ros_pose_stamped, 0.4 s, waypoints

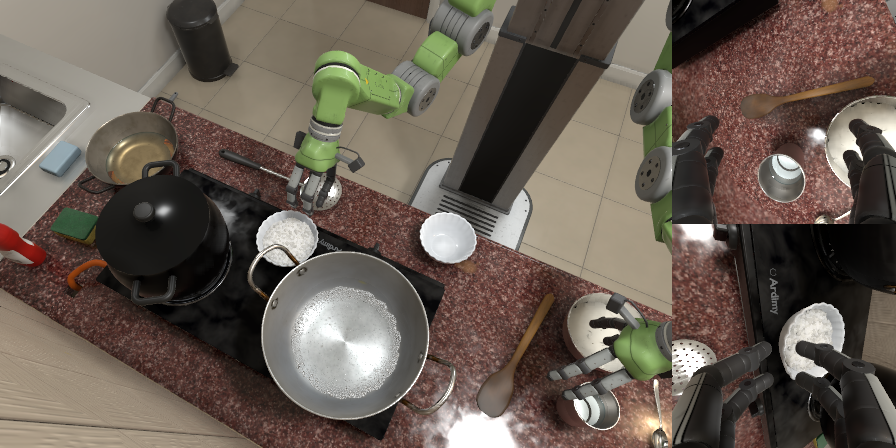R 615 -330 167, 51 -2 -86, 86 -4 51, 24, tips 18 -20 147, 18 20 147, -18 20 147, -18 -20 147. L 668 237 163, 11 -32 -94, -90 38 -24, 126, tips 18 74 147, 18 -74 147, -18 -74 147, -18 74 147. Camera 975 -65 925, -40 -22 -89, -46 89 -2
right_pose: {position: {x: 0.6150, y: -0.3297, z: 0.1671}, orientation: {x: 0.696, y: 0.668, z: 0.185, w: 0.189}}
right_gripper: {position: 0.0236}
right_thumb: {thumb_x: 0.0184, thumb_y: -0.0198, thumb_z: 0.1469}
right_index: {index_x: 0.0184, index_y: 0.0197, index_z: 0.1466}
right_middle: {middle_x: -0.0184, middle_y: 0.0197, middle_z: 0.1466}
right_ring: {ring_x: -0.0184, ring_y: -0.0196, ring_z: 0.1466}
left_pose: {position: {x: 0.6679, y: 0.2369, z: 0.1628}, orientation: {x: 0.533, y: -0.828, z: 0.169, w: 0.039}}
left_gripper: {position: 0.1261}
left_thumb: {thumb_x: 0.0184, thumb_y: 0.0740, thumb_z: 0.1466}
left_index: {index_x: 0.0184, index_y: -0.0741, index_z: 0.1465}
left_middle: {middle_x: -0.0184, middle_y: -0.0741, middle_z: 0.1465}
left_ring: {ring_x: -0.0184, ring_y: 0.0741, ring_z: 0.1465}

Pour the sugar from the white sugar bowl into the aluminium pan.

right_pose: {position: {x: 0.6324, y: -0.3323, z: 0.1362}, orientation: {x: 0.694, y: 0.668, z: 0.185, w: 0.195}}
right_gripper: {position: 0.0234}
right_index: {index_x: 0.0184, index_y: 0.0196, index_z: 0.1466}
right_middle: {middle_x: -0.0184, middle_y: 0.0196, middle_z: 0.1466}
right_ring: {ring_x: -0.0184, ring_y: -0.0195, ring_z: 0.1466}
left_pose: {position: {x: 0.6679, y: 0.2369, z: 0.1627}, orientation: {x: 0.533, y: -0.828, z: 0.169, w: 0.039}}
